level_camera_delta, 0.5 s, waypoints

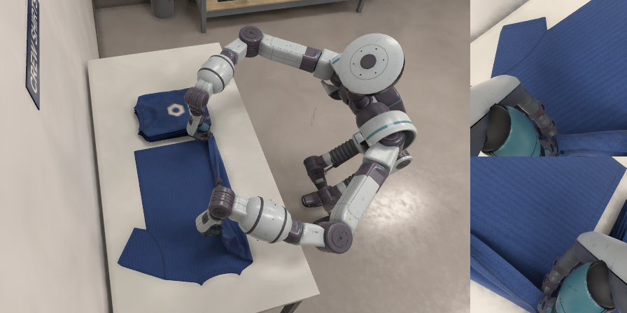R -44 1453 1136, 59 79 17, -76 62 -23, 0, tips 25 54 151, 31 73 155, 6 67 152. L 15 1398 633, 44 89 13, 86 -46 24, 0, tips 22 -56 150, 33 -70 155, 6 -67 153. Base. Camera 1509, 5 82 57, 100 -6 0

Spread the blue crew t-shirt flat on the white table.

R491508497502500493500t501526487i498476490m501493496 L466539491500500496500t504475487i497522490m500508496 B500500500
